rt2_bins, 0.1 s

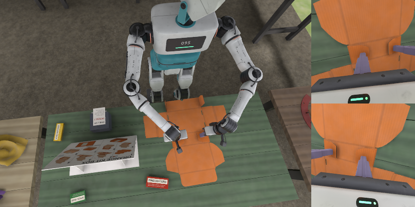R 584 -57 22, -1 26 -97, 3 -97 -26, 0. L 580 99 22, 1 -26 -97, 3 -97 26, 0. Base. Camera 713 -232 1053, -35 5 -94, 11 99 1

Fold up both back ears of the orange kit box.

0 128 124 137 124 127 128 255 127 132 137 133 128 128 255 128 128 128
